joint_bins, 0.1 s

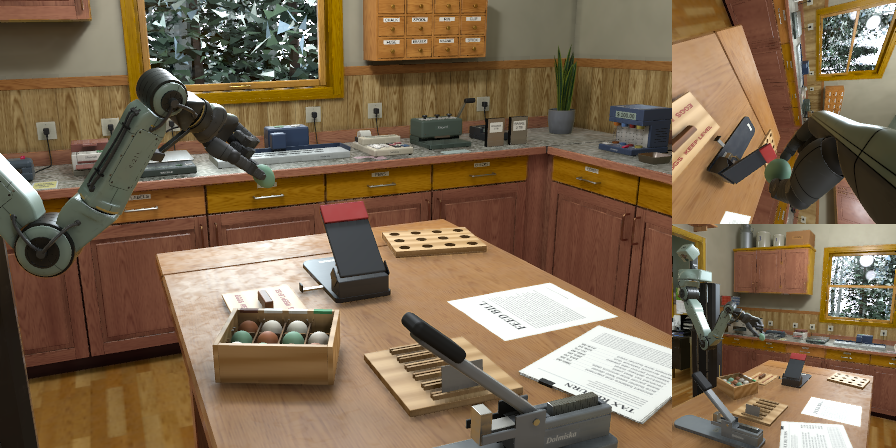R joints -73 28 118 37 -97 -85, 143 613 315, 22 71 -67, -95 30 0, 18, tips 19 30 148, 20 81 150, 8 54 76, -14 52 67. Torso joints 708. Base. Camera 1399 208 574, -87 40 -27, 42 91 -2

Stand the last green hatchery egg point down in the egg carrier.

128 128 128 128 128 128 7 129 128 129 128 128 128 128 128 128 128 128 128 128 138 128 133
